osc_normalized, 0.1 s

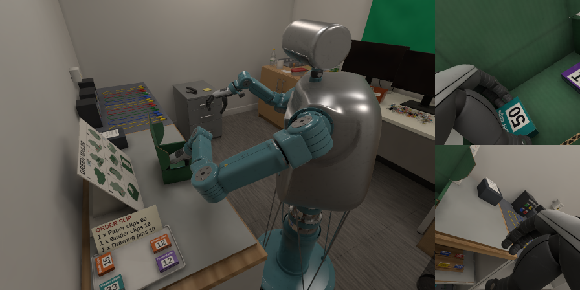R 535 -260 985, 25 7 -97, 94 24 26, 50, tips 14 14 124, 21 79 126, 4 79 125. L 576 116 844, 15 -19 -97, -79 -61 0, 54, tips 16 -11 124, 21 -79 125, 4 -80 125. Base. Camera 111 817 1493, 30 -79 -54, -94 -35 -1

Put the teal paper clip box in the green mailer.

[0.000, 0.000, 0.000, 0.000, 0.000, 0.000, -0.05, 0.000, 0.000, 0.000, 0.000, 0.000, 0.000, 0.000, 0.000, 0.000, 0.002, -0.001, -0.018, 0.000, 0.000, 0.000, 0.19, -0.013, 0.014, 0.000, 0.004, -0.011, -0.003, 0.000, 0.000, 0.000, 0.000, 0.000, 0.000]
